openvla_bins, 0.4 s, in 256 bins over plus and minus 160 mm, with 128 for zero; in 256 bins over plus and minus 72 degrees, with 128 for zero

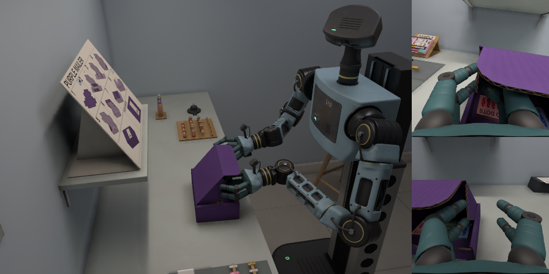R 54 61 1384, -96 28 -5, -18 -46 87, 50, tips 19 -30 131, 19 35 131, -19 39 130, -19 -29 131. L 58 173 1185, -96 24 -16, -27 -55 79, 0, tips 19 5 130, 19 -8 130, -19 -10 131, -19 3 128. Base. Camera 1620, -4 -87 -49

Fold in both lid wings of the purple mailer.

103 104 159 146 122 80 87 127 133 127 128 122 127 128 122 128 128 136 126 128 128 129 128 128 128 0 128 128 128 128 127 130 128 128 128 128 128 128 128 128 128
